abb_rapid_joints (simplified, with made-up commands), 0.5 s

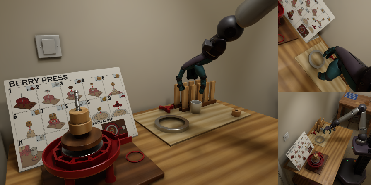R joints 64 28 51 117 -52 12 23, 511 -122 200, 1 -6 -100, 100 2 1, 61, tips 15 9 124, 24 84 125, 6 85 125, -10 41 66, -21 39 59. Torso joints 695. Base. Camera 187 526 402, 64 -71 -29, -75 -66 -3
MoveAbsJ [63.6,28.2,51.3,116.8,-52.2,12.3,23.1], v10, fine, tool0;
g_MoveTo 60.7;
Set_thumb [14.7,8.7,124.1];
Set_index [24.2,84.2,125.4];
Set_middle [6.3,84.7,125.4];
Set_ring [-9.8,40.6,65.7];
Set_little [-21.0,39.4,59.2];
Set_torso [695.0];
Set_base [0.0,0.0,0.0];

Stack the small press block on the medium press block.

MoveAbsJ [82.7,42.3,54.8,111.5,-51.1,13.4,4.3], v300, fine, tool0;
g_MoveTo 60.8;
Set_thumb [14.8,8.6,124.1];
Set_index [24.1,84.1,125.4];
Set_middle [6.3,84.5,125.3];
Set_ring [-9.8,40.2,65.3];
Set_little [-20.9,39.9,58.4];
Set_base [-0.1,-0.1,0.0];
